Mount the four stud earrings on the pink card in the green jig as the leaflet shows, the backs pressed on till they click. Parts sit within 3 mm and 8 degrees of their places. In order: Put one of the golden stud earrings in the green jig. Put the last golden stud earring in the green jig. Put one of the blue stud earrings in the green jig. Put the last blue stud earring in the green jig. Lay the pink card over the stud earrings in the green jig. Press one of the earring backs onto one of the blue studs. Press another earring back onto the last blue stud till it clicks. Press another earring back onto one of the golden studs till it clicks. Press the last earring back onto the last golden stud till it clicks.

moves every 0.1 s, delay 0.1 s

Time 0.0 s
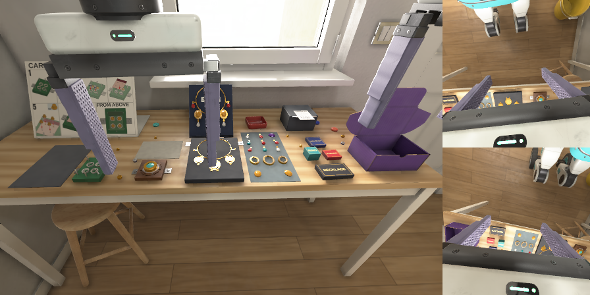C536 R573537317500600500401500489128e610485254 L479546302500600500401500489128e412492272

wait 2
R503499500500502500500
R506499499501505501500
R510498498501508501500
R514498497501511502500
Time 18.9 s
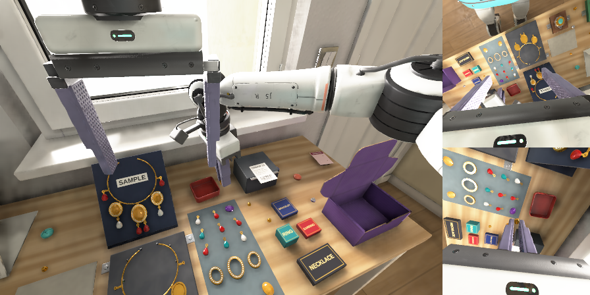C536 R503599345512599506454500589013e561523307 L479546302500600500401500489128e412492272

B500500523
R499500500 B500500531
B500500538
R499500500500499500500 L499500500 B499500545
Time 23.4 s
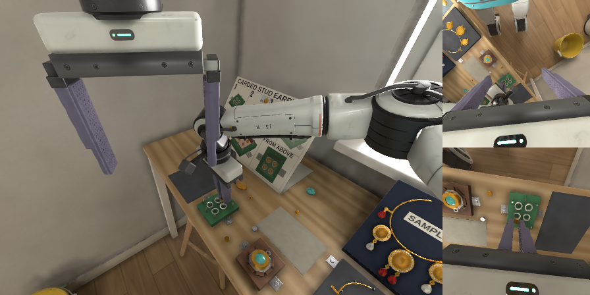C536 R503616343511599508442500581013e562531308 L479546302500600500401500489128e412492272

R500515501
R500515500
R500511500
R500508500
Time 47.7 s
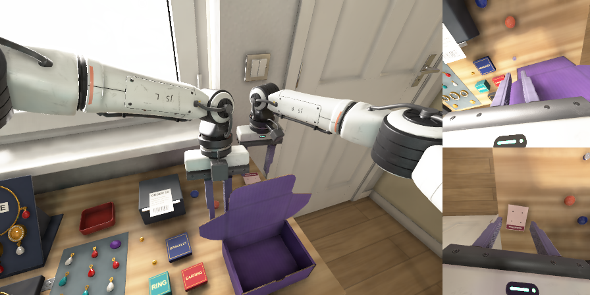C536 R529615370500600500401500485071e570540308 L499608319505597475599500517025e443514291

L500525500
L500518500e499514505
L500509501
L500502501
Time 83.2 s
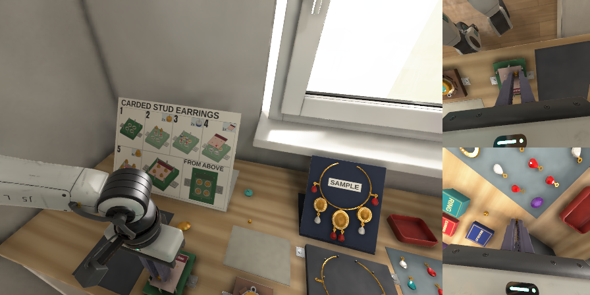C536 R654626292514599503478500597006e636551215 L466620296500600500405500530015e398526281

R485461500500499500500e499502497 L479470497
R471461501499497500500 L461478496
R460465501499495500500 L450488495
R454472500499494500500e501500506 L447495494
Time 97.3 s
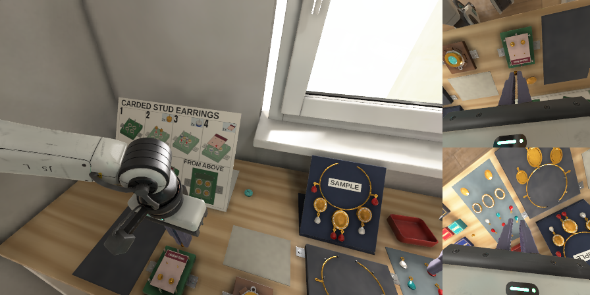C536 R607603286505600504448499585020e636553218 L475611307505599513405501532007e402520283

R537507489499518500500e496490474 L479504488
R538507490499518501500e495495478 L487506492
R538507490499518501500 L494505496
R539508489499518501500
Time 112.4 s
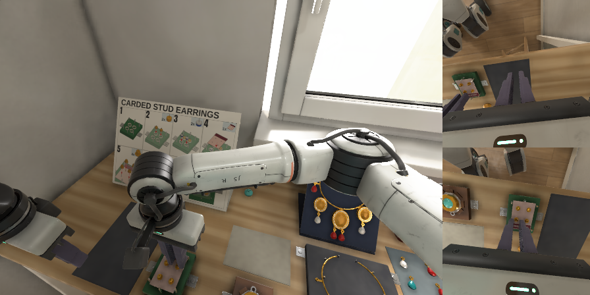C536 R475615301499600500405499530014e550546308 L424609298504599513404500529015e367528239

R495466481500499500540
R494470479500500500540
R494476480500500500528
R495480482
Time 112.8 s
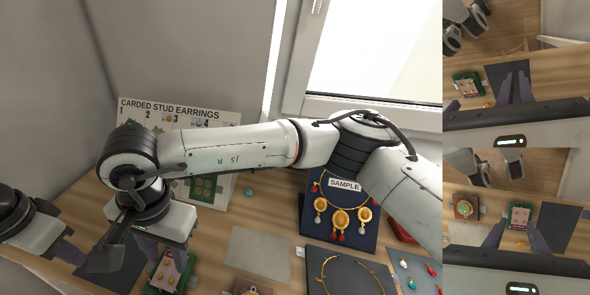C536 R473602293499600500405499530054e547540308 L424609298504599513404500529015e367528239

R496485485
R497489489
R498495495
R499499499
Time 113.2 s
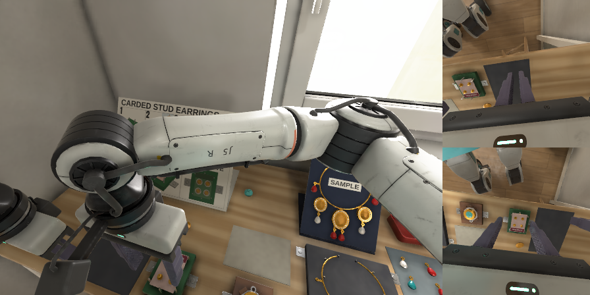C536 R471595287499600501404499530070e544536307 L424609298504599513404500529015e367528240

hold
hold
hold
R500500500
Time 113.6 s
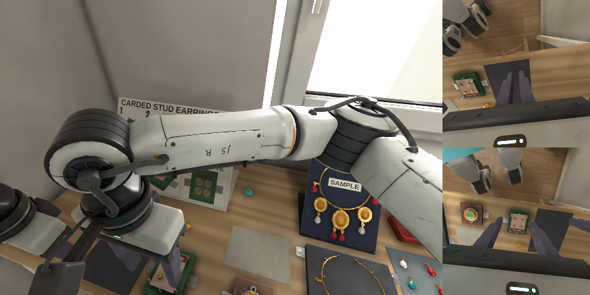C536 R471594287499600500404499530070e544536307 L424609298504599513404500529015e367528239

hold
hold
hold
hold
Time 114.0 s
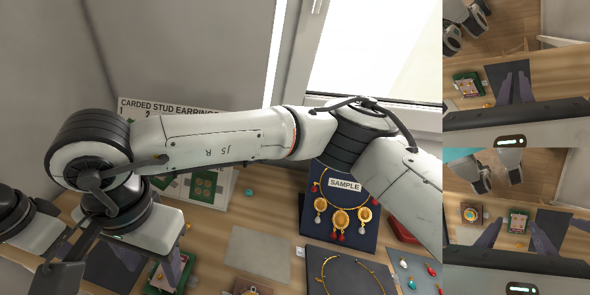C536 R471594287499600500404499530070e544536307 L424609298504599513404500529015e367528239

done
